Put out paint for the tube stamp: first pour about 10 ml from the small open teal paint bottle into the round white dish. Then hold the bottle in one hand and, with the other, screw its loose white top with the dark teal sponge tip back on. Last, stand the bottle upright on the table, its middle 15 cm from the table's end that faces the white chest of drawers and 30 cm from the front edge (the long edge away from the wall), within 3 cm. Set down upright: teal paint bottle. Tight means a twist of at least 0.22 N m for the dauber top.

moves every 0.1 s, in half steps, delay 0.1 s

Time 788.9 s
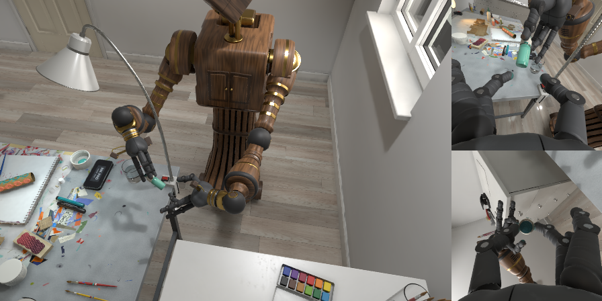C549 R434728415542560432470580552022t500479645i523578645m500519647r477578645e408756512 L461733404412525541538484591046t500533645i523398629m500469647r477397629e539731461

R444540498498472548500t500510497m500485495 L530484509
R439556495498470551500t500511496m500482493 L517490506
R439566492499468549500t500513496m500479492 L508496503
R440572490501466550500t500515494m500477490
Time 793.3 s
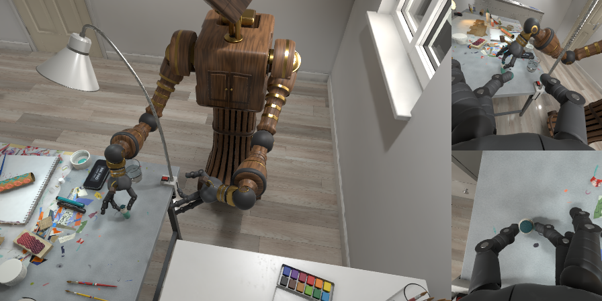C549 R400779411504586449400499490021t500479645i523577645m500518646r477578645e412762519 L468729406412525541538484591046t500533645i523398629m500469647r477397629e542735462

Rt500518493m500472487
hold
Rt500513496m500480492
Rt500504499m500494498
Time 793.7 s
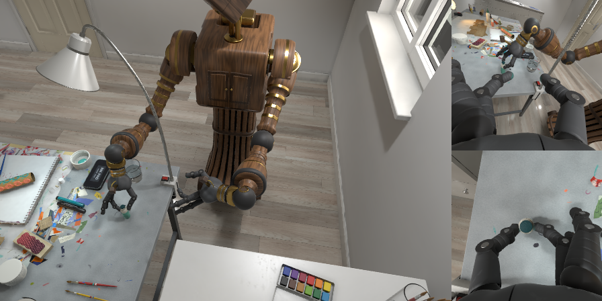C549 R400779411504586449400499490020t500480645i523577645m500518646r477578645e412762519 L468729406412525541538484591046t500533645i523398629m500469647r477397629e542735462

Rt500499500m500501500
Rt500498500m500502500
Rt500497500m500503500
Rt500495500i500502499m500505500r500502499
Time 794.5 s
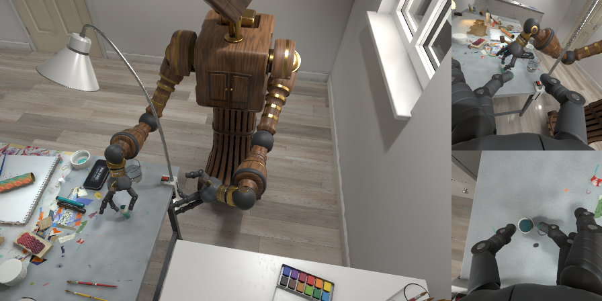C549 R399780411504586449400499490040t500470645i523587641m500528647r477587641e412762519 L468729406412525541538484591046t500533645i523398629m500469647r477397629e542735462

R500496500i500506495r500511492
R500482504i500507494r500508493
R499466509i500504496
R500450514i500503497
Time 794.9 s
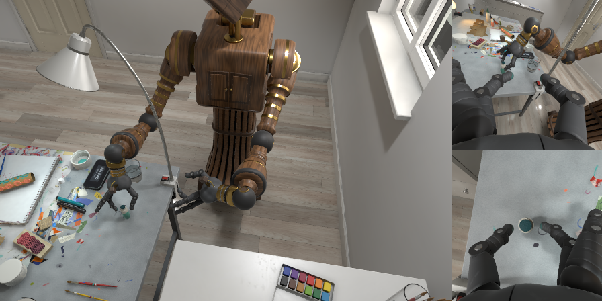C549 R399778412504586449400499490045t500468645i523599632m500531647r477601631e412762519 L468729406412525541538484591046t500533645i523398629m500469647r477397629e542735462

R499438516
R497428519r500502498
R499424521i500501499
R498438518r500505496
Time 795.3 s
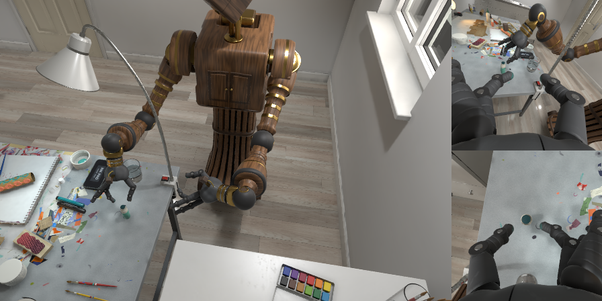C549 R399765415504586449400499490045t500468645i523602630m500531647r477598633e407759518 L468729406412525541538484591046t500533645i523398629m500469647r477397629e542735462

R500458512500500500500
R500480507
hold
hold
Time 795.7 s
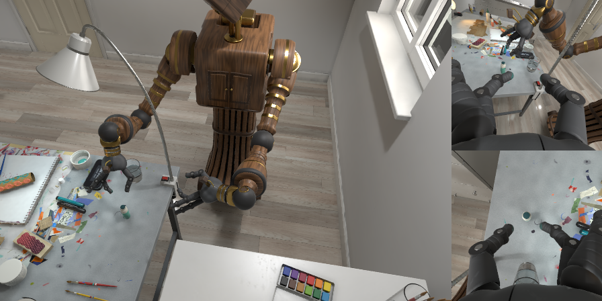C549 R399756418504586449400499491045t500468645i523603629m500531647r477601631e403755517 L468729406412525541538484591046t500533645i523398629m500469647r477397629e542735462

hold
hold
hold
R500498500
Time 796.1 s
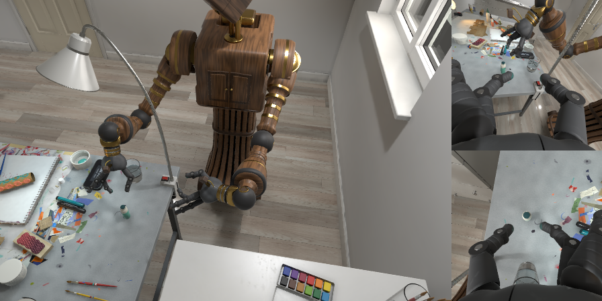C549 R399756418504586449400499490045t500468645i523603629m500531647r477602630e403755517 L468729406412525541538484591046t500533645i523398629m500469647r477397629e542735462

hold
hold
hold
hold
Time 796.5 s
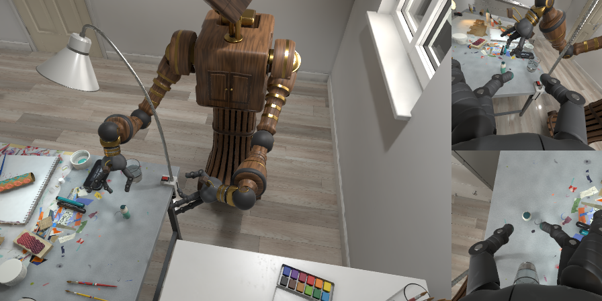C549 R399756418504586449400499490045t500468645i523603629m500531647r477602630e403755517 L468729406412525541538484591046t500533645i523398629m500469647r477397629e542735462

hold
hold
hold
hold
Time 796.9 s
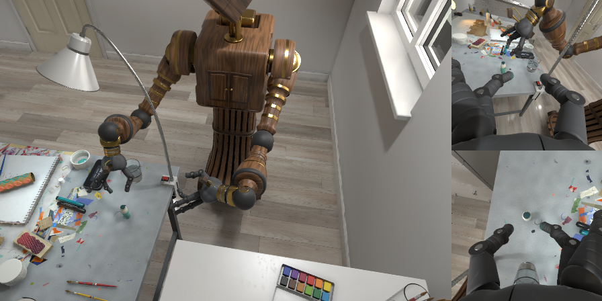C549 R399756418504586449400499490045t500468645i523603629m500531647r477602630e403755517 L468729406412525541538484591046t500533645i523398629m500469647r477397629e542735462

hold
hold
hold
hold
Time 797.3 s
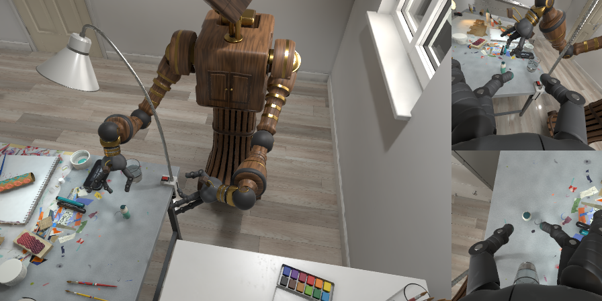C549 R399756418504586449400499490045t500468645i523603629m500531647r477602630e403755517 L468729406412525541538484591046t500533645i523398629m500469647r477397629e542735462

done
